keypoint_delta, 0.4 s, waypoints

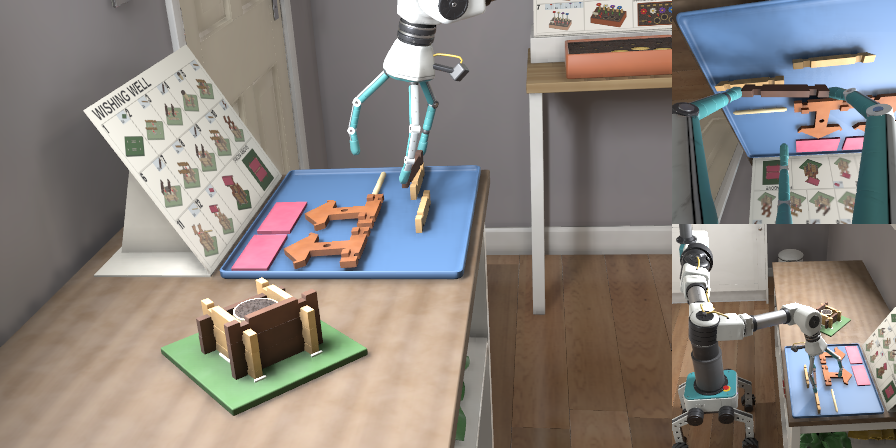R 46 502 1483, -25 97 8, -71 -12 -69, 129, tips 0 -74 199, 65 40 199, -53 31 201. Base. Camera 1383, -4 38 92, 100 10 0

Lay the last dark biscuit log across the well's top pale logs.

R412481349514499477499502548t500509501i489486501m500500500 B500500500
